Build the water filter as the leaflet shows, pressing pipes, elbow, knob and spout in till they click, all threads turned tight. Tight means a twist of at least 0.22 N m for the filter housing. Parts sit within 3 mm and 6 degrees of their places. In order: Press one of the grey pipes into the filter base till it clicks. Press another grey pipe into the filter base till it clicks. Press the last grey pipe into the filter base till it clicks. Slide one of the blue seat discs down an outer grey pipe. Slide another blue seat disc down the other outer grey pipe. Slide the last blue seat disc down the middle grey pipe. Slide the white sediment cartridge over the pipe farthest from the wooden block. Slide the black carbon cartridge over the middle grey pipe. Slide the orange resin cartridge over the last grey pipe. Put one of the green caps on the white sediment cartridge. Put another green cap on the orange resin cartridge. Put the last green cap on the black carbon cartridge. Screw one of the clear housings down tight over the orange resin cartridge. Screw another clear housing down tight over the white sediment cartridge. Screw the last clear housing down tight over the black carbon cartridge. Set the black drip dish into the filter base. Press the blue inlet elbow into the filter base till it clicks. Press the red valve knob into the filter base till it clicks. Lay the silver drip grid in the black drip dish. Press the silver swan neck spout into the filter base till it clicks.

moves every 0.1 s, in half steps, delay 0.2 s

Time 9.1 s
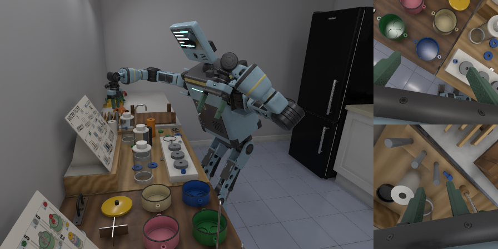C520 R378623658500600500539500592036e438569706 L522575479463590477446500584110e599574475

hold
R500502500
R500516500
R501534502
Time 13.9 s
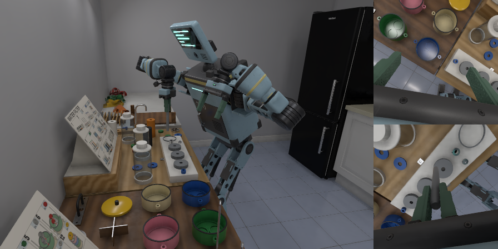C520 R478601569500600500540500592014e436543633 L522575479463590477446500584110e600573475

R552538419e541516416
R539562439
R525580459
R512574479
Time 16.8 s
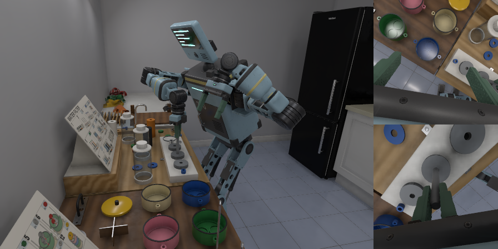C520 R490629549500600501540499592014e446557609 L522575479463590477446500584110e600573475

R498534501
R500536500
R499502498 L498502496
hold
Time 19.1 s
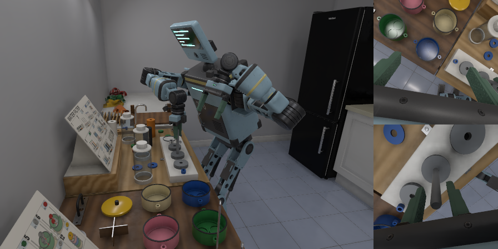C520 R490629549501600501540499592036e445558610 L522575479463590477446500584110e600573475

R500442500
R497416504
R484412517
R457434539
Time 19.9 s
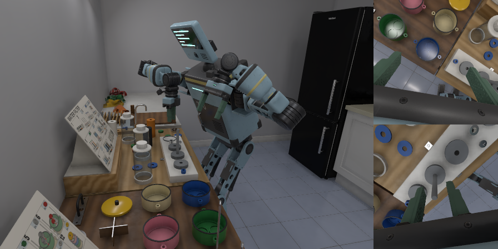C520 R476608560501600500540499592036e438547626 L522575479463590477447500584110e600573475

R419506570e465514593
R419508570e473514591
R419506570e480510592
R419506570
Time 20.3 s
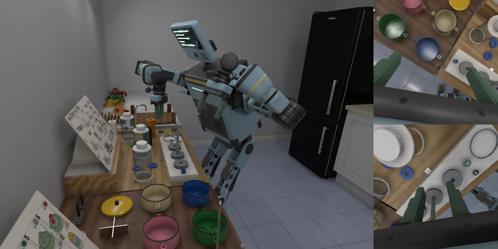C520 R461609574500600500540500592036e431549641 L522575479463590477446500584110e600573475

R418502569
R419508570
R419506570
R419506570
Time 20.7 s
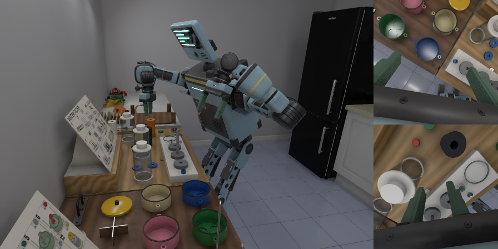C520 R443610589500600500540500592036e428553662 L522575479463590477446500584110e601572475

R419504570e509514573
R419504570e511512568
R419504570e513512560
R419504570e514512553
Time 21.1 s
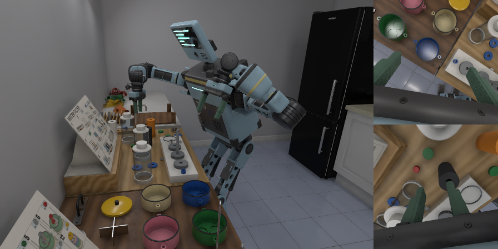C520 R423611606500600500540500592036e429558683 L522575479463590477446500584110e600573475

R418504569e514512547
R417506571e513512540
R419506570
R420504570
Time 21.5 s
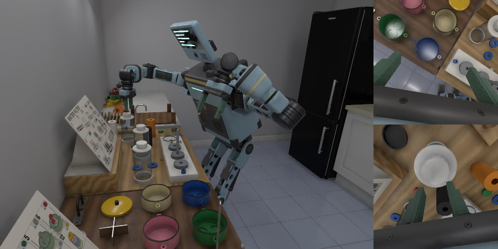C520 R405613621500600500540500592036e432561693 L522575479463590477447500584110e600573475

R419506570
R419504570
R419506570
R419506570e500500500
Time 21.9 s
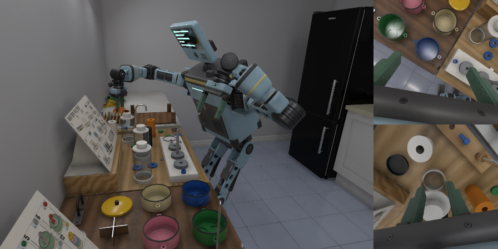C520 R390613635500600500540500592036e434563697 L522575479463590477447500584110e600573475

R420510570
R426520562
R440534551
R465544528501498502500
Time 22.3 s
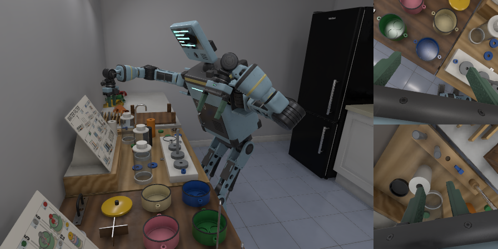C520 R373615650500600500540500592036e433564697 L522575479463590477446500584110e600573475

R486540509
R496522502
hold
hold
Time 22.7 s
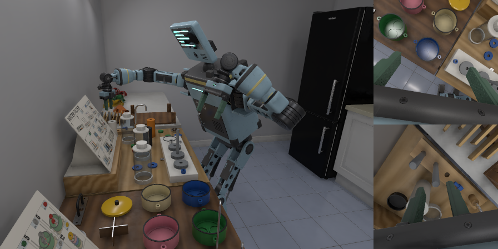C520 R366624656500600500539500592036e432567695 L522575479463590477446500584110e600573475

R500518500
R500536500
R500548500
R500548500
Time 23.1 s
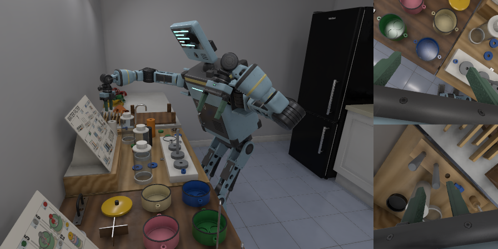C520 R366628656500600500539500592036e432569695 L522575479463590477446500584110e600573475

R500544500
R498536501
R498522501
hold
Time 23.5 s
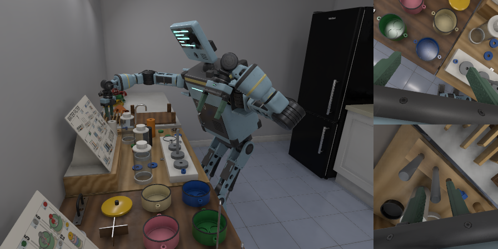C520 R366637656500600500539500592036e432572694 L522575479463590477446500584110e600573475

hold
R502498499500500500471
hold
R500500500
hold
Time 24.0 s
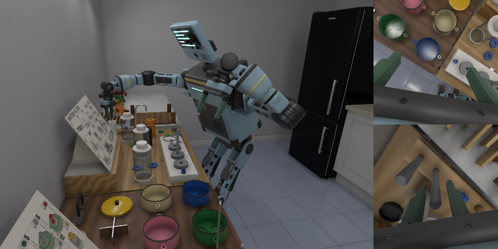C520 R366638656500600500539500592022e432573695 L522575479463590477446500584110e600573475

hold
hold
R500476500
R502446499
R509418496e506464508
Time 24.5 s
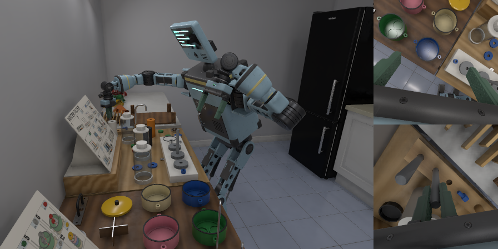C520 R366637656500600500539500592014e432572695 L522575479463590477446500584110e600573475

R521406492
R544412485
R568428476
R585452468
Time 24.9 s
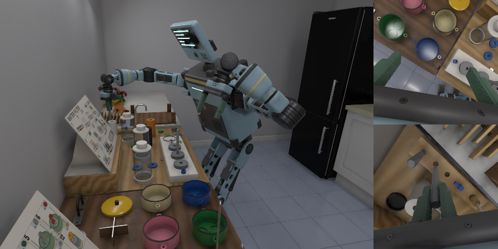C520 R369619654499600500539500592014e434565698 L522575479463590477446500584110e600573475

R595472463
R602486462
R603490461499502498500
R601492460e513494518 Le502500499
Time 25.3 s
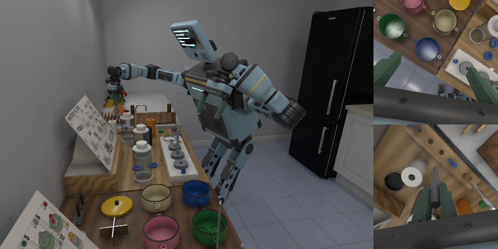C520 R385610648499600500539500592014e437563704 L522575479463590477446500584110e600573475

R602494458e508494512
R600494454e503490501
R598494450
R598494446
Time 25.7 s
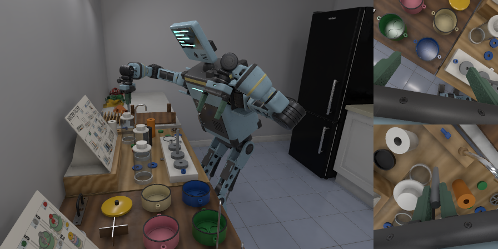C520 R407608640499600500540500592014e440563709 L522575479463590477446500584110e600573475

R595494443
R593492440
R591494436e475474443
R587494431e474466437
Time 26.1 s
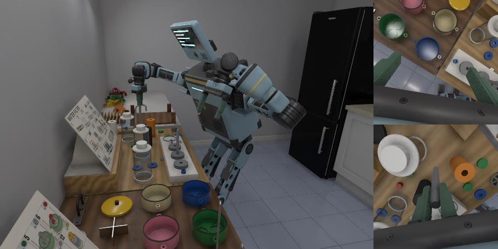C520 R428607629499600501540500592014e438560705 L522575479463590477446500584110e601572475

R585492428497500499500e476462423
R582490425
R580492421
R577494421
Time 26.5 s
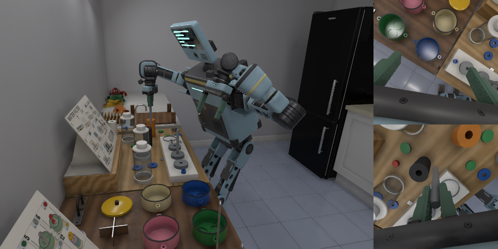C520 R447605615499600500540500592014e433553690 L522575479463590477446500584110e600573475

R574492420499500498500e498464390
R574492418
R573494420
R571508421
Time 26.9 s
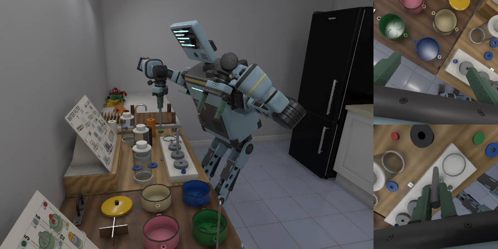C520 R466603596499600500540500592014e430544660 L522575479463590477446500584110e600573475

R566528426e521494397
R554556441
R537576458
R518574478
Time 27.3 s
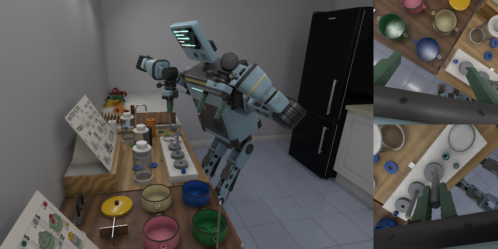C520 R481606579500600500540500592014e435543637 L522575479463590477446500584110e600572475

R505556493
R500530500
R500510500
hold
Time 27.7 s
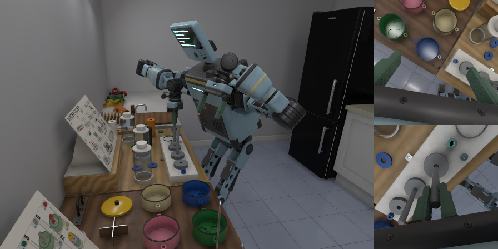C520 R484620575500600500540500592014e435549631 L522575479463590477446500584110e600573475

hold
hold
R498504501
R498508501501500497500
R500510500
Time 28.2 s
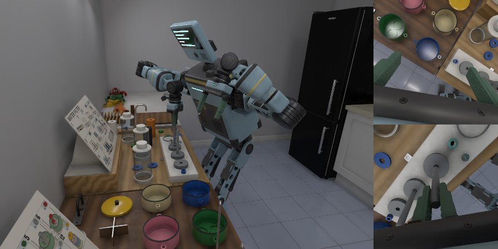C520 R484621575500600500540500592014e435550631 L522575479463590477446500584110e600572475

R500510500
R500512500
R500512500
R500510500
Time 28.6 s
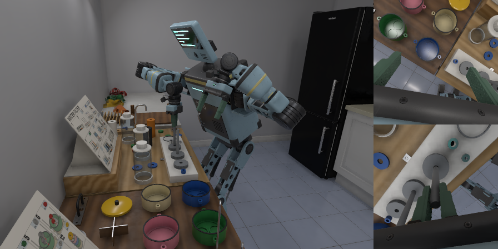C520 R484624575501600500540499592014e434552631 L522575479463590477446500584110e600573475

R500510500
R500510500
R500510500
R500510500e503496496
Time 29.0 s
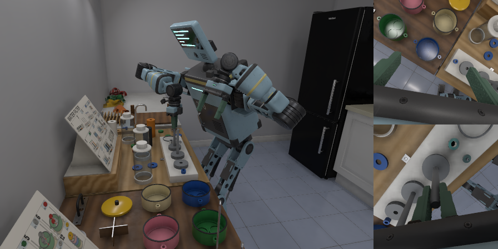C520 R484626575501600500540499592014e434553631 L522575479463590477446500584110e600573475

R500510500e503498496
R500510500
R500512500
R500512500
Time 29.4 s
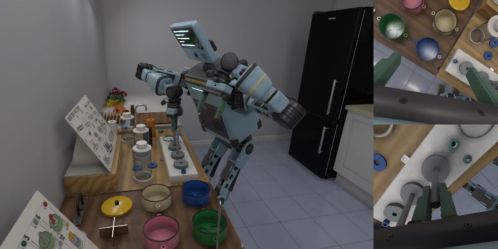C520 R484628575501600500540499592014e434553630 L522575479463590477446500584110e600572475

R500512500
R500516500
R498522501
R498526501
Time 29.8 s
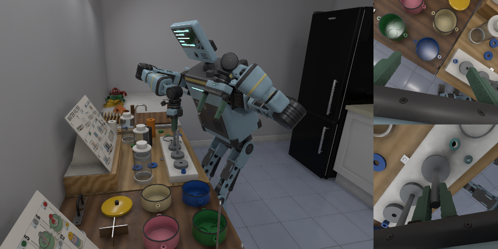C520 R484629575501600500540499592014e434554630 L522575479463590477446500584110e601572475

R498528501
R498534501
R498538501
R497500499
hold
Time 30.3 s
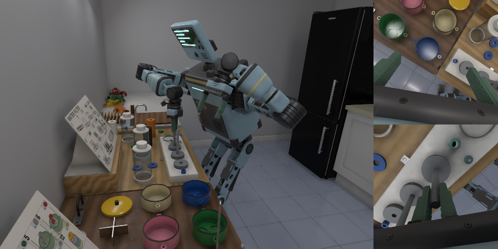C520 R485629575500600500540500592014e434554630 L522575479463590477446500584110e601572475

R497500499500500500500 L497498499
hold
hold
hold
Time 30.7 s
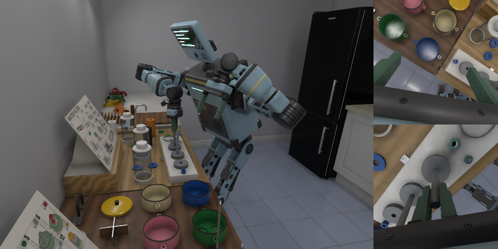C520 R485629575500600501540499592014e434554629 L522575479463590477446500584110e601572475

R498500501500500500522
hold
hold
hold
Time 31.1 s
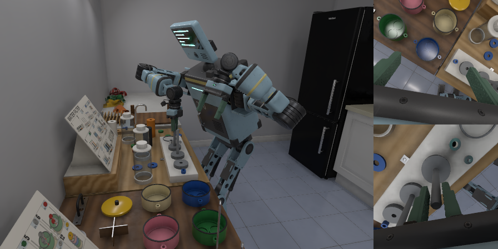C520 R484629575501600501540499592029e434554630 L522575479463590477446500584110e601572475

R500490500
R500466500
R498436501
R495412504
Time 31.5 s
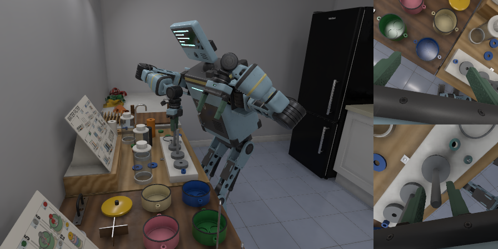C520 R484626575500600501540499592036e434552630 L522575479463590477446500584110e601572475

R478412515500502500500
R447438532500504500500e488472568
R421470547502504499500e477492591
R409492555501504497500e477512595
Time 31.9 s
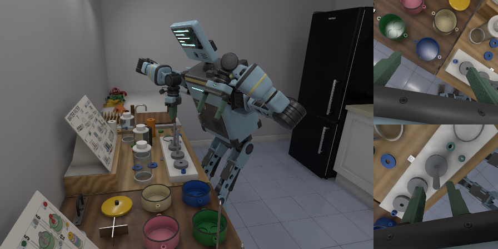C520 R479609579500600500541500591036e433545640 L522575479463590477446500584110e601572475

R405504557500506500500e479522599
R405506557501506502500e485522598
R407504556501504502500e492522590
R409506555500506500500e499522585
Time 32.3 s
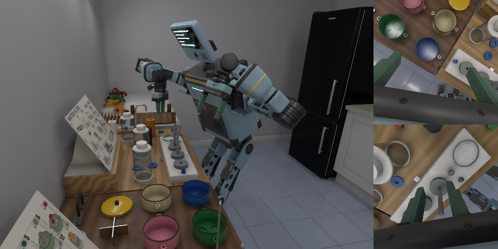C520 R461608589501600500544499590036e429547656 L522575479463590477447500584110e601572475

R407506556500506500500
R407508556501506502500
R408506553501506502500
R407506556
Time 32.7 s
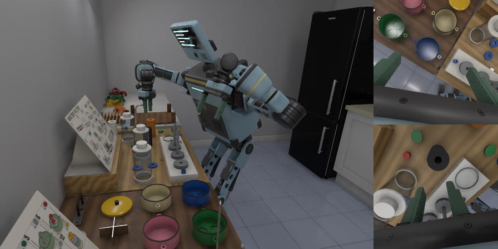C520 R441610601501600500548499588036e429552675 L522575479463590477447500584110e601572475

R407504556500504500500e512514548
R405506557501506502500e512510543
R407506556501506502500e511512537
R409506555501506502500e509510527
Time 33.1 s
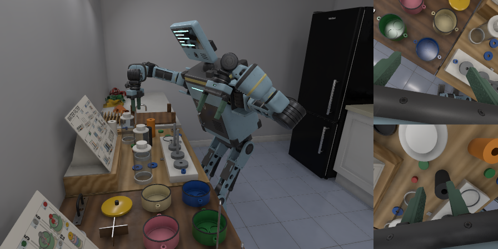C520 R418611615501600500551500586036e432557690 L522575479463590477446500584110e601572475

R407506556500506500500
R409504555500506500500
R409506555501506502500
R407504556501504502500
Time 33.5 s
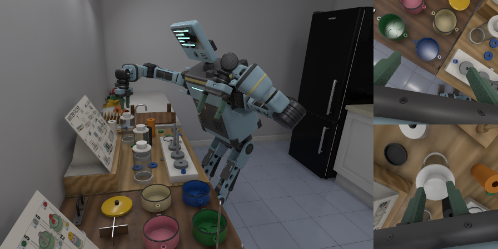C520 R398612627501600500555499584036e433560695 L522575479463590477446500584110e601572475

R409506555501504502500
R408506553501506502500
R408504553501506502500e489498472
R408504553500506500500
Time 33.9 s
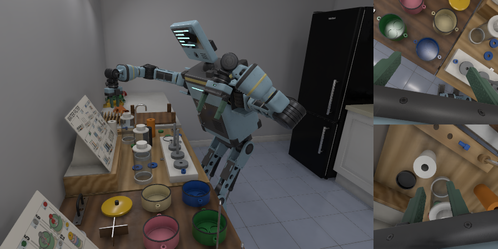C520 R378614639501600500558499581036e432562693 L522575479463590477446500584110e601572475

R413508549
R423520544501504502500
R435528536
R458536523499502503500
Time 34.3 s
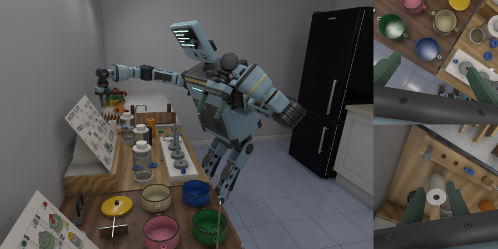C520 R361615649502600500561499580036e429562686 L522575479463590477446500584110e601572475

R478542510
R492530502
hold
hold
